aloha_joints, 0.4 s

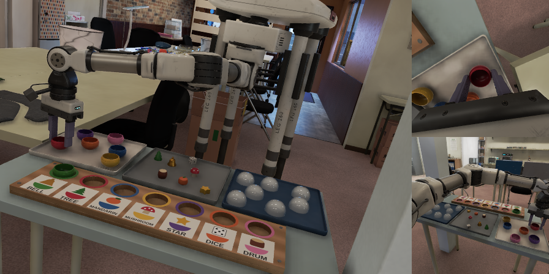R joints -10 96 98 78 -98 -83 -67, 768 -294 34, 0 0 -100, -1 -100 0, 48. Torso joints 511. Base. Camera 1405 417 411, -87 -38 -32, -45 88 17
[-0.166, 1.683, 1.708, 1.364, -1.707, -1.457, -1.176, 0.44, 0.511, 0.000, 0.000, 0.000]

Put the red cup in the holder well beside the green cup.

[-0.256, 1.739, 1.678, 1.373, -1.755, -1.497, -1.095, 0.43, 0.512, 0.000, 0.000, 0.000]
